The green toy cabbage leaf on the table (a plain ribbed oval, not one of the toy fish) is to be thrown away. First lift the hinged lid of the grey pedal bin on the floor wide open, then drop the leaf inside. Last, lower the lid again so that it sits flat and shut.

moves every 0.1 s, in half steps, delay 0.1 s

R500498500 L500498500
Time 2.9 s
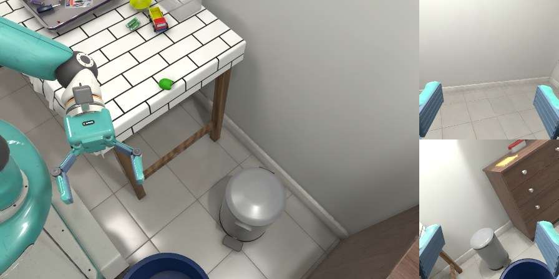C562 R410653192594507535529542414096e317594201 L467620288534507406407488465096e387575336

R500500500 L500500500
R500506500e500510500 L498506501e500510500
R498516501e500520500 L498516501e500520500
R498526501e500528500 L500524500e500528500
R500532500e500536500 L500532500e500534500
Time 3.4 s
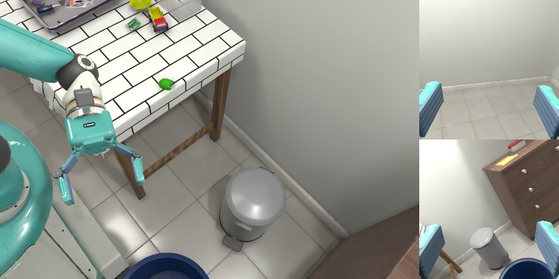C562 R410655192594507535529542414096e317596201 L467622288534507406407488465096e387577336

R500540500e501542497 L500540500e503540501
R500546500e504546494 L500548500e507540501
R500546500e502544495 L498546501e506540499
R500540500e502542499 L498538501e502540499
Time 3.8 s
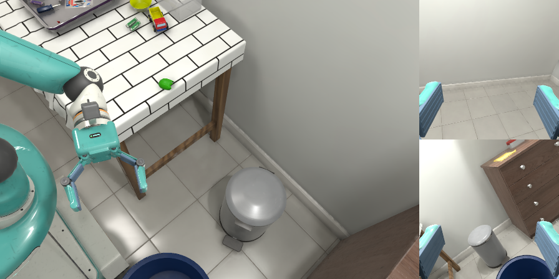C562 R409664192594507535529542414096e318605200 L467631288534507406407488465096e388586336

R498536501e498538501 L501536502e500540500
R499536503e498540501 L501536502e500540500
R501538502e500540500 L500538500e500540500
R500538500e502540499 L498540501e500540500
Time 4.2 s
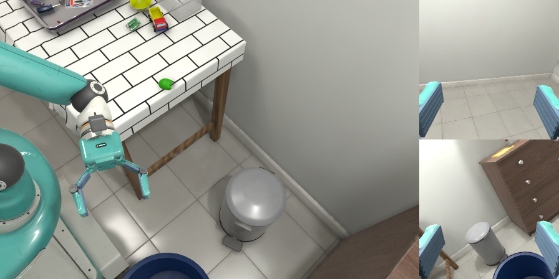C562 R409674192594507535529542414096e318614200 L467641288534507406407488465096e388595336

R500536500e500540500 L498538501e500540500
R500538500e500540500 L500538500e500540500
R500536500e500540500 L500536500e500540500
R500536500e498540501 L500534500e500540500
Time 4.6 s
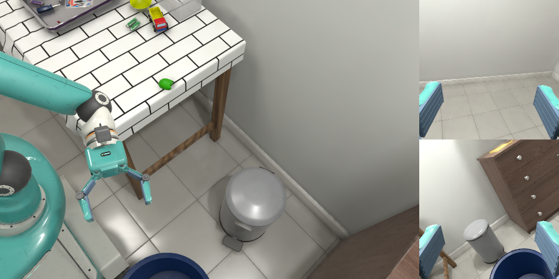C562 R410683192594507535529542414096e318623200 L467650288534507406407488465096e388604336

R498536501e500540500 L500536500e500540500
R498536501e500540500 L498538501e500540500
R500538500e500540500 L498538501e500540500
R500540500e502542499 L500538500e502540499
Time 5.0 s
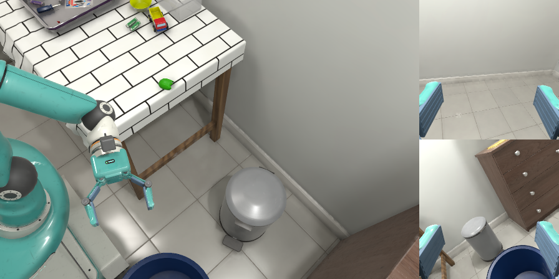C562 R409691192594507535529542414096e318632200 L467658288534507406407488465096e388613336

R500536500e500540500 L500536500e500540500
R500534500e498538501 L500536500e500540500
R499538503e500540500 L498538501e502540499
R500538500e500540500 L501538502e500540500
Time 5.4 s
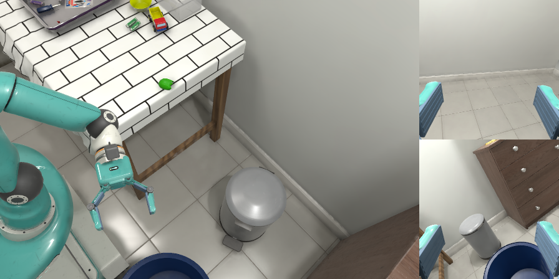C562 R410700192594507535529542414096e318641200 L467667288534507406407488465096e388621336

R500538500e500542500 L501538502e500540500
R500538500e500542500 L500538500e500540500
R498538501e500540500 L500538500e500540500
R500536500e500540500 L498536501e500540500
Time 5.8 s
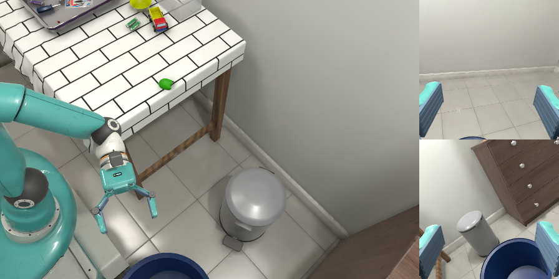C562 R410709192594507535529542414096e318650200 L467676288534507406407488465096e388631336

R500530500e499536503 L498532501e496540500
R500522500e496532506 L500524500e491538500
R498514501e498520505 L500514500e496526500
hold
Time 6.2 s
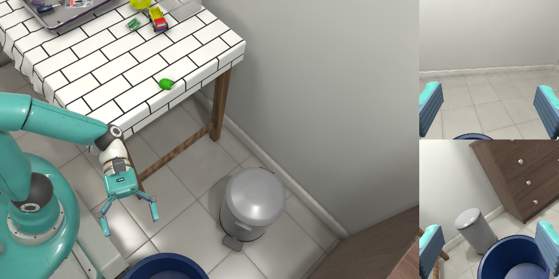C562 R410717192594507535529542414096e317658201 L467684288534507406407488465096e387639336

hold
R500500500
hold
hold
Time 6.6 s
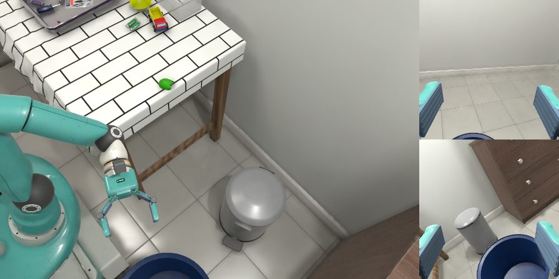C562 R409717192594507535529542414096e317659201 L467684288534507406407488465096e387640336

L520522504508496503464
L540546510517490508500
L554562513523486512500
L559568515529486511500
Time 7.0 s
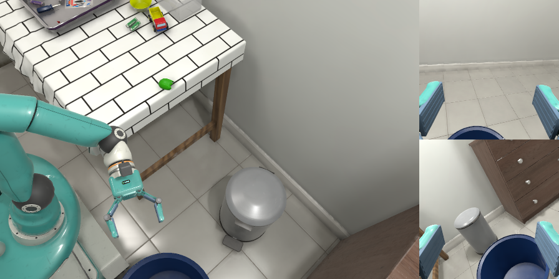C562 R410717192594507535529542414096e317659201 L471690289537514408409488461090e390641337

L562570516532486507500
L559570515532484507500
L557570514533484505500
L555568515535486504500
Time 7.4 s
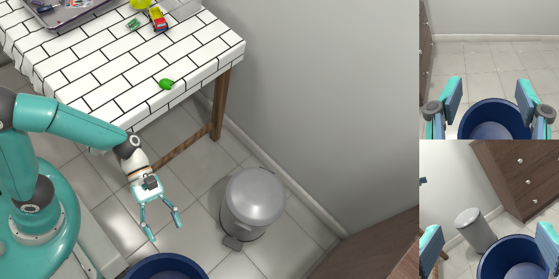C562 R409717192594507535529542414096e317659201 L484706292545536418414492449060e400642339

L553566515535486504500
L549566515534486502500
L547566516533488500500
L546566514535488499500
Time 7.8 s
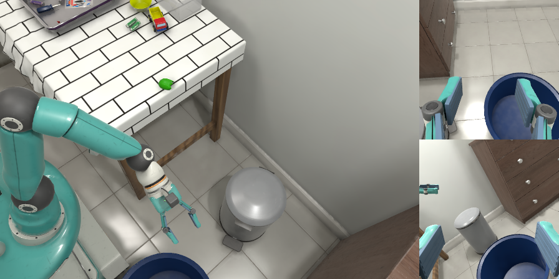C562 R409718192594507535529542414096e317659201 L496721295551557435420504441060e409644340

L544566515535488499500
L542564514535488499500
L542564514536490497500
L542564514536490497500
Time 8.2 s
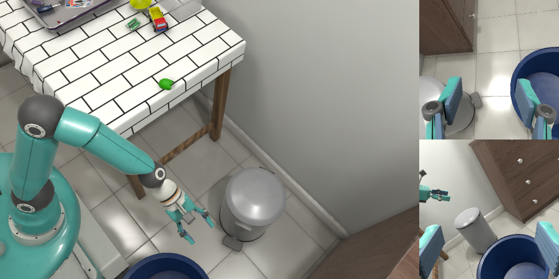C562 R409718192594507535529542414096e317659201 L506737298555571457425520437060e421648339

L540566515536490497500
L538562516535490495500
L537562514534492493500
L539564513533492491500
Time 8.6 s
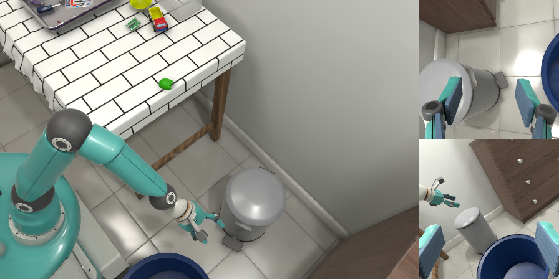C562 R409718192594507535529542414096e317659201 L515752302560578481430539441060e434655334

L536566512533492491500
L534568513533494491500
L535570515533494491500
L533574516534492489500
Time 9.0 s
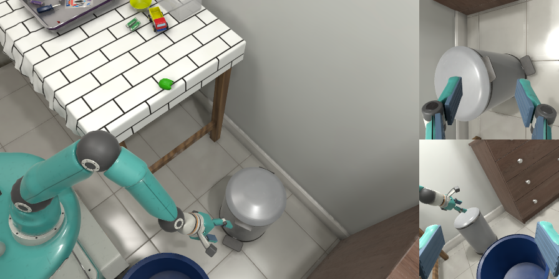C562 R409718192594507535529542414096e317659201 L523767304565576504436558450060e448666326

L532576516534492487500
L533578516533494485500
L532580516530492484500
L530580517527492483500
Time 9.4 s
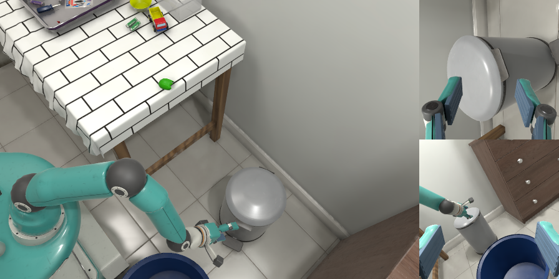C562 R409718192594507535529542414096e317659201 L531784308570566526444574464060e461684317

L525568515523492483500
L519552513518494485500
L510526508
L502508505501498497500
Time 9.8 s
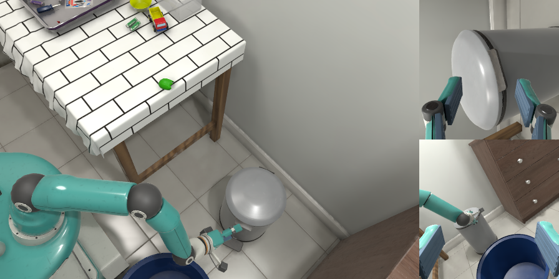C562 R410718192594507535529542414096e317659201 L537800311576551541455586475060e468706311

hold
L498498501500500500500
L503498501
L519510513
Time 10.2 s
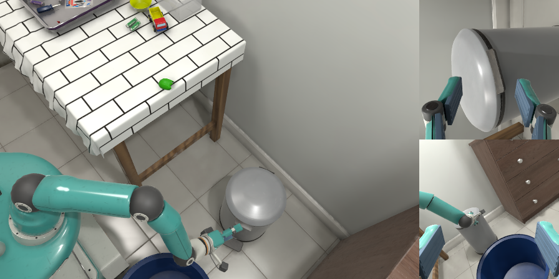C562 R410718192594507535529542414096e317659201 L537801311576550542456587476060e469708310

L536524525
L544528528
L542526525
L533522520
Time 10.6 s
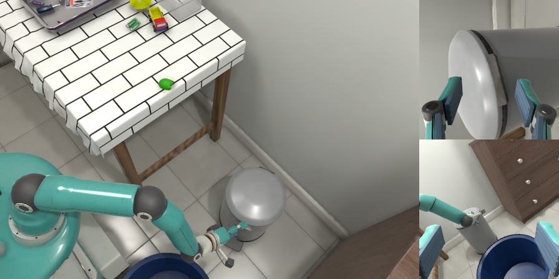C562 R410718192594507535529542414096e317659201 L544806316576550542456587476060e470714313

L525514517
L520504511
L512498508
L504486505497500499500
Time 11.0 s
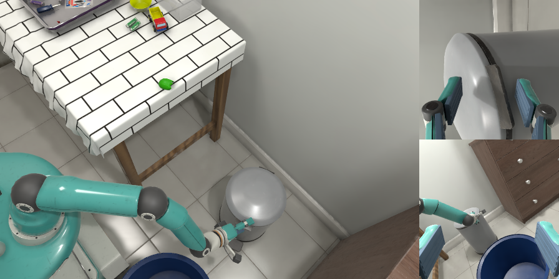C562 R410718192594507535529542414096e317659201 L550809319576550542456587476060e470720314

L502472504497498497500
L499460503494496496500
L498448505491494495500
L501430511488492492500
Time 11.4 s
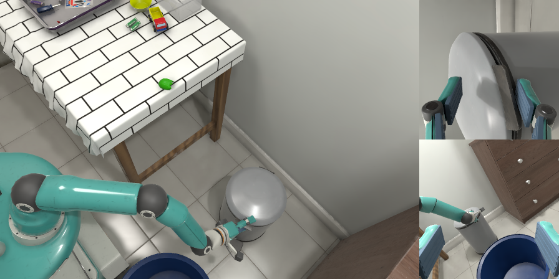C562 R410718192594507535529542414096e317659201 L551805320576550542458587473060e470716315

L502416519485490491500
L505406526484488490500
L509402533484488490500
L513404543484488490500
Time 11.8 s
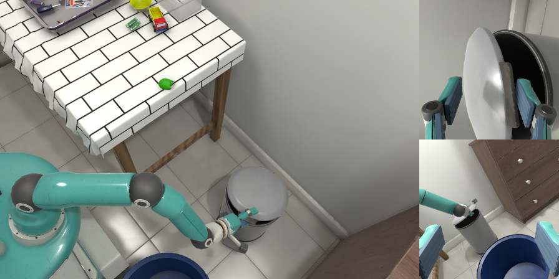C562 R410718192594507535529542414096e317659201 L551788324576549542466586461060e468701319

L516406550484488490500
L519412555482488489500
L521418561482488489500
L524424568483488488500
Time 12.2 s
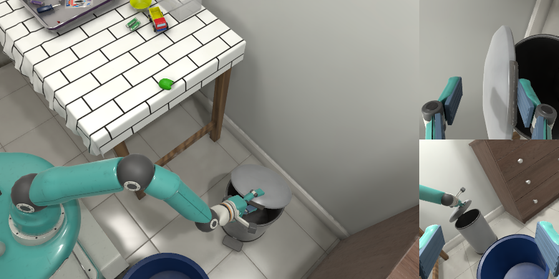C562 R410718192594507535529542414096e317659201 L555768334576549542477582447060e463687326

L527428573483488488500
L529436579482488489500
L531444583480488489500
L533454586479486488500
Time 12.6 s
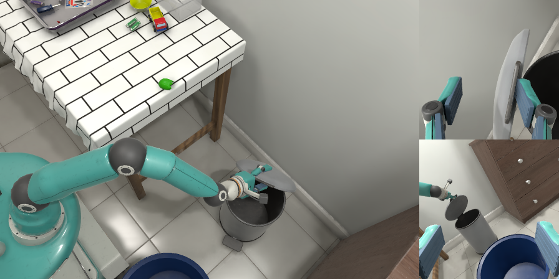C562 R410718192594507535529542414096e317659201 L561753350577548543490575435060e459682333

L536460589478486486500
L535470587477486484500
L533478582477486484500
L525488564482488489500
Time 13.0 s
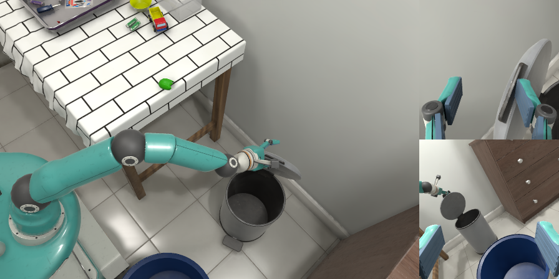C562 R409718192594507535529542414096e317659201 L569744369577547543505563422060e459685340

L517494543485490491500
L510496522
hold
hold
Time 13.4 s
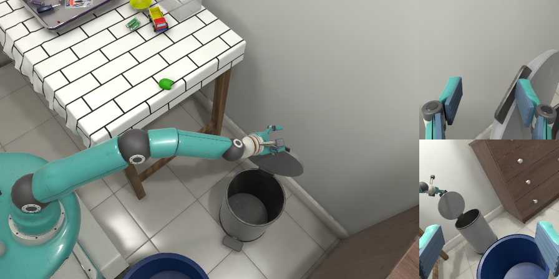C562 R410718192594507535529542414096e317659201 L573743380577547543514553416060e461691344

hold
L476486500499500503515
L451472503497502508500
L430456510493510508500
